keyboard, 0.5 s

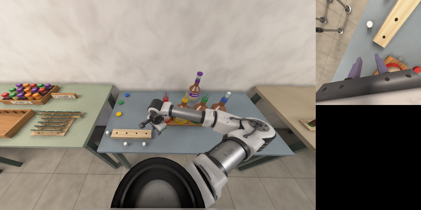R -8 596 320, 0 100 0, -68 0 73, 38. Base. Head 0 48. Camera 1464, 0 74 67, 100 0 0

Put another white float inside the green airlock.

> a75 f53 s38 q4
